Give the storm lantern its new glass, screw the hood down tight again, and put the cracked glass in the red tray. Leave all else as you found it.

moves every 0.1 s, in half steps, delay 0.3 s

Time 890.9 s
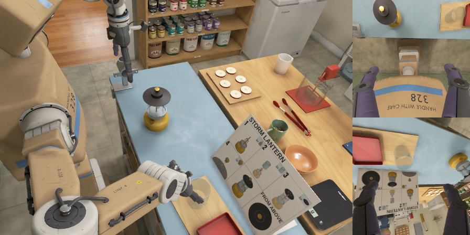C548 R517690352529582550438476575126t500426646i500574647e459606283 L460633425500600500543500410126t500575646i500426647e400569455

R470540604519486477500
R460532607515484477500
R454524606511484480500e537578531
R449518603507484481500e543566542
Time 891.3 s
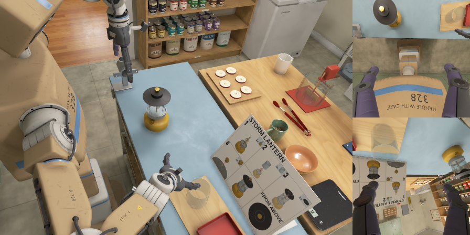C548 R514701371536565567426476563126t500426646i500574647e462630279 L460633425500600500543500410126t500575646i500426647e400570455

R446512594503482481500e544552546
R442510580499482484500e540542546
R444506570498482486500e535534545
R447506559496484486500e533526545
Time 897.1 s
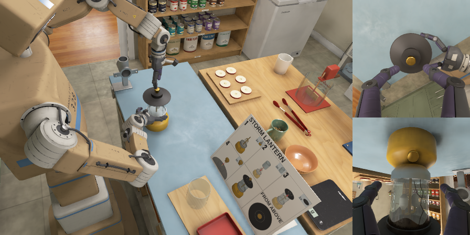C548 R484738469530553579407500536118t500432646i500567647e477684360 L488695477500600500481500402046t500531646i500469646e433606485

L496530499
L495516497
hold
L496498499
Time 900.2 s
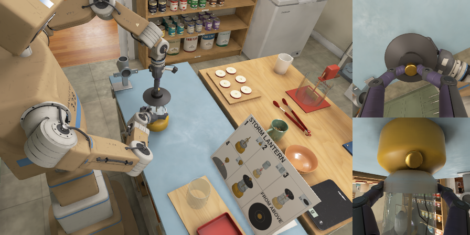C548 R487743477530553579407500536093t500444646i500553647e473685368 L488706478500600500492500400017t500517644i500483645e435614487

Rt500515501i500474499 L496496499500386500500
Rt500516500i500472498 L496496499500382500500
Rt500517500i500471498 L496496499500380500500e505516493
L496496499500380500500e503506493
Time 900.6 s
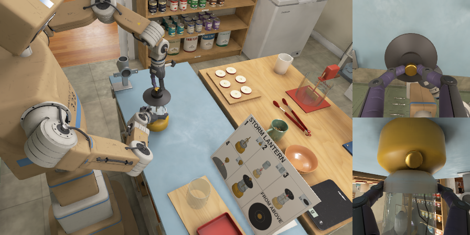C548 R487743477530553579407500536093t500443646i500553647e473685368 L488706478500600500559500419018t500517644i500483645e435617488

L496496499500384500500e503502491
Ri500472498 L496496499500380500500e503502491
L496496499500380500500e503502491
L496496499500382500500e503502491
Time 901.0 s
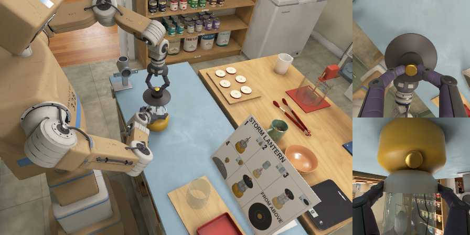C548 R487743477530553579407500536093t500444646i500553647e473685368 L488705478500600500599500485017t500517644i500483645e436620489

L495496497500380500500e503502491
L495496497500382500500e503502491
Rt500515500i500473498 L496496499500382500500e503502491
L498496498500382500500e503502491
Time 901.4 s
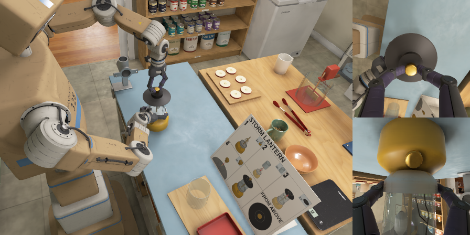C548 R487743477530553579407500536093t500444646i500553647e473685368 L488705478500600500573500568017t500517644i500483645e436620489

L498496498500382500500
L496496499500384500500e502506498
Rt500515501i500476499 L496496499500382500500e500498498
Rt500514501i500477499 L496496499500382500500e501502496
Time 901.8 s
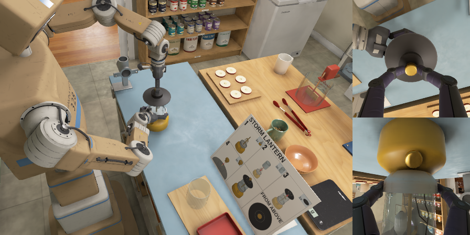C548 R487743477530553579407500536093t500443646i500553646e473685368 L488705478500600500482500598017t500517644i500483645e436620488

Rt500513501i500478499 L496496499500382500500e501504496
Ri500479499 L496496499500380500500e501502496
L496496499500382500500e501502496
L496496501500406500500
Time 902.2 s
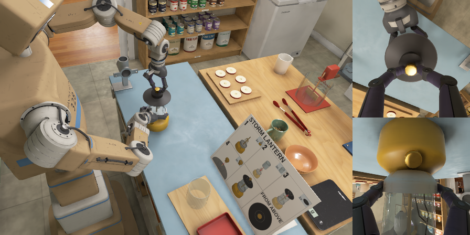C548 R487743477530553579407500536093t500443646i500553646e473684368 L488705478500600500412500548017t500517644i500483645e436620488

L496496501500454500500
hold
hold
L496496501500504498500t500474486i500538478
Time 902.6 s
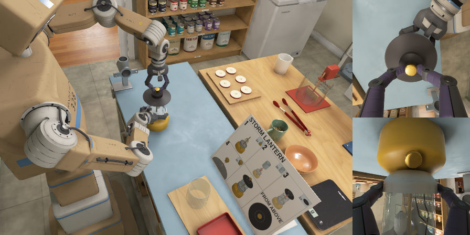C548 R487743477530553579407500536093t500443646i500553646e473685368 L488705478500600500403500475018t500517644i500483645e436621488

L496496501500506498500t500491497i500515495
L496496501502506500500t500501500i500499500
L496496501502508500500t500503500i500497500
L496496499500526500500t500504500i500495500
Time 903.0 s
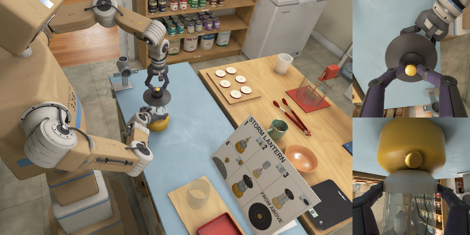C548 R487743477530553579407500536093t500443646i500553646e473685368 L488705477500600499403500475018t500517645i500483645e436621489

L496498499500550500500t500506500i500493500
L496498499500582500500t500507501
Rt500513501i500480500 L495496497500606500500t500505501i500496501e500478486
Rt500512501i500481500 L496496499500616500500
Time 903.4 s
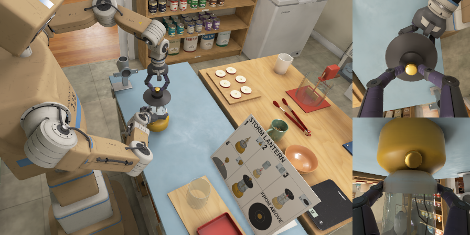C548 R487743477530553579407500536093t500443646i500553646e473685368 L488705478500600500401500490026t500521645i500479646e436620488

L496498499500618500500
L496498499500620500500e501500494
L496496499500620500500e503508495
L496498499500618500500e504510497
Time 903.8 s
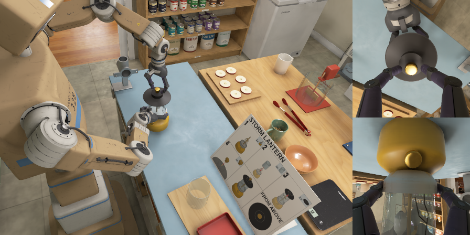C548 R487743477530553579407500536093t500443646i500553646e473684368 L488705478500600500416500554037t500527646i500474646e435616487

L496498499500618500500
Rt500514501i500479500 L496498499500620500500e503506493
L496496499500618500500
L496498499500618500500e502506498
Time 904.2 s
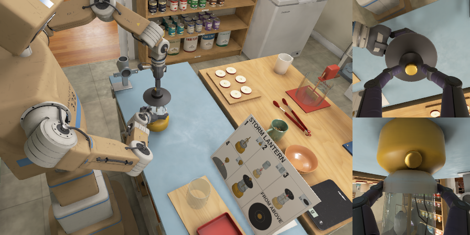C548 R487743477530553579407500536093t500443646i500553646e473684368 L488705477500600500501500600037t500527646i500474647e435615487

L496498499502618500500e503508495
Ri500478499 L496498501502618500500e501504496
Rt500515501i500477499 L496496499500620500500e501504496
L496496499500616500500e502506498
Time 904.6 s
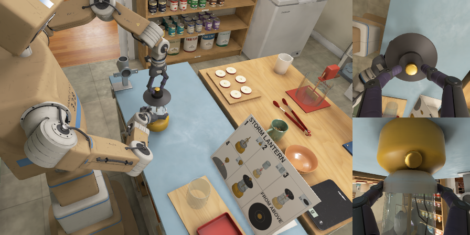C548 R487743477530553579407500536093t500443646i500553646e473685368 L488705477500600500578500562037t500527646i500474647e435615487

L496498499500618500500e502506498
L496498499500618500500e502504498
L496498499500616500500e502504498
L496498499500620500500e501502496
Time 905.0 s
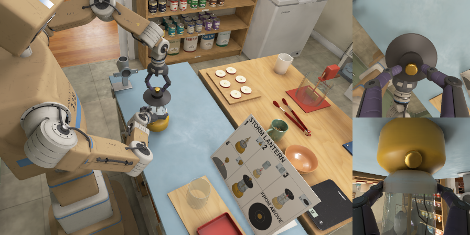C548 R487743477530553579407500536093t500443646i500553646e473685368 L488705478500600500597500477037t500527646i500474647e435615487

L496498499500620500500e501504496
L498496500500618500500e501504496
L498496500500608500500
Rt500514501i500478499 L496498499500568500500
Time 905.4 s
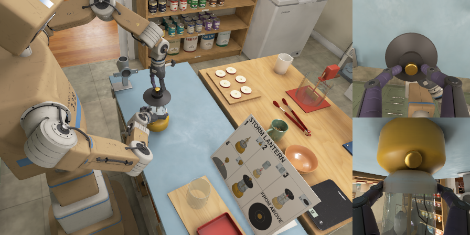C548 R487743477531553579407500536093t500443646i500553646e473685368 L488705477500600500543500410037t500527646i500474647e435615487

L496498499500524500500
hold
hold
Lt500494500i500506500
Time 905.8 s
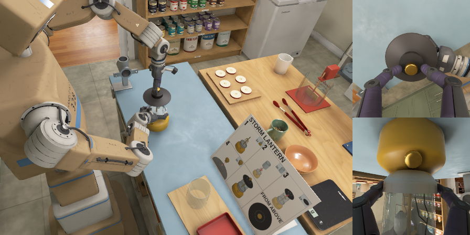C548 R487743477531553579407500536093t500443646i500553646e473685368 L488705478500600500481500402037t500527646i500474647e435613486

Lt500497500i500505499
L495498497t500487496i500519494
Lt500495500i500505500
Li500499501
Ri500479500 Lt500495499i500509497
